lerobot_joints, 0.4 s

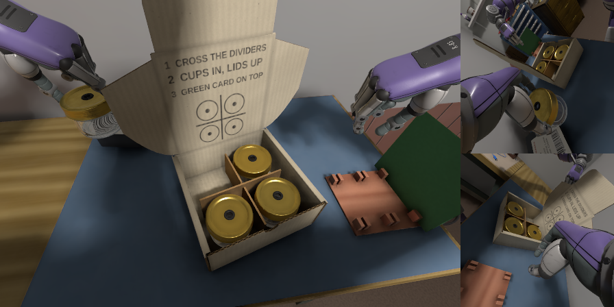R joints 123 88 -81 121 121 -72 -47, 382 -267 173, 14 -1 -99, 20 98 2, 10, tips 15 28 124, 15 62 125, 6 44 74, -10 41 66. L joints 109 58 -60 101 116 -84 -60, 478 181 207, 26 -5 -96, 20 98 0, 51, tips 15 -3 125, 15 -93 126, 6 -45 63, -10 -43 56. Torso joints 439. Base. Camera 161 -10 396, 66 -9 -75, -13 -99 0
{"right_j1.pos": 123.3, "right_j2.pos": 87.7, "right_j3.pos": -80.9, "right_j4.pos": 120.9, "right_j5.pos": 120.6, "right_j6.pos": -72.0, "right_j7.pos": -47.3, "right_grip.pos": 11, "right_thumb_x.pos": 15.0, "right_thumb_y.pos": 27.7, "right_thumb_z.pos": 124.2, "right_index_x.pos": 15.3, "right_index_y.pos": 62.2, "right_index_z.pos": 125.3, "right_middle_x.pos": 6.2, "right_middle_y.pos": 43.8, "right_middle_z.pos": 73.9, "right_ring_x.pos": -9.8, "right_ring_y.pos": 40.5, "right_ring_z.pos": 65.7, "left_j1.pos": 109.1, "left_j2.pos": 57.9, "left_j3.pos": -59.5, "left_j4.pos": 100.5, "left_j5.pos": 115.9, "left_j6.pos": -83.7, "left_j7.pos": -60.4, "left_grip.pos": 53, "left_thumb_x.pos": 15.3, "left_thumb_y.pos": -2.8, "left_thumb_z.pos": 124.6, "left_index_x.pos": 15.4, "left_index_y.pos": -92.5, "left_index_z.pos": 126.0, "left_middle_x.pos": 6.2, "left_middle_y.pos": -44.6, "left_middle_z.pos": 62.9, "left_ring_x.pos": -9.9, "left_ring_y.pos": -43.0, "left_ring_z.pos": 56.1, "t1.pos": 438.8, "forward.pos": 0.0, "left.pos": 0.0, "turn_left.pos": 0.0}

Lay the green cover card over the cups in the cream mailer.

{"right_j1.pos": 123.3, "right_j2.pos": 90.9, "right_j3.pos": -76.6, "right_j4.pos": 103.5, "right_j5.pos": 130.6, "right_j6.pos": -93.7, "right_j7.pos": -64.1, "right_grip.pos": 8, "right_thumb_x.pos": 14.9, "right_thumb_y.pos": 30.6, "right_thumb_z.pos": 124.5, "right_index_x.pos": 15.3, "right_index_y.pos": 63.3, "right_index_z.pos": 125.6, "right_middle_x.pos": 6.1, "right_middle_y.pos": 43.6, "right_middle_z.pos": 73.8, "right_ring_x.pos": -9.8, "right_ring_y.pos": 40.5, "right_ring_z.pos": 66.6, "left_j1.pos": 109.1, "left_j2.pos": 70.0, "left_j3.pos": -55.0, "left_j4.pos": 114.9, "left_j5.pos": 120.5, "left_j6.pos": -82.4, "left_j7.pos": -51.2, "left_grip.pos": 37, "left_thumb_x.pos": 15.7, "left_thumb_y.pos": -15.7, "left_thumb_z.pos": 124.8, "left_index_x.pos": 16.0, "left_index_y.pos": -79.4, "left_index_z.pos": 126.2, "left_middle_x.pos": 6.2, "left_middle_y.pos": -44.7, "left_middle_z.pos": 62.9, "left_ring_x.pos": -9.9, "left_ring_y.pos": -42.2, "left_ring_z.pos": 55.9, "t1.pos": 438.7, "forward.pos": 0.0, "left.pos": 0.0, "turn_left.pos": 0.0}
